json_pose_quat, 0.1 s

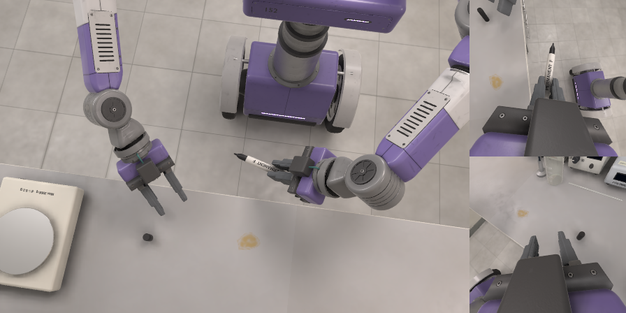R 643 -271 96, 58 50 -64, 66 -75 0, 42. L 554 -62 110, -18 -61 -77, -96 28 0, 15. Camera 732 -129 850, -26 -3 -97, -14 99 0
{"right": {"position": [0.643, -0.271, 0.096], "rotation": [0.148, -0.848, -0.320, -0.395], "gripper": 0.042}, "left": {"position": [0.554, -0.062, 0.110], "rotation": [0.269, 0.567, -0.752, 0.202], "gripper": 0.015}}

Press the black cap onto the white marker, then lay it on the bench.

{"right": {"position": [0.668, -0.308, 0.082], "rotation": [0.119, -0.869, -0.256, -0.405]}, "left": {"gripper": 0.000}}
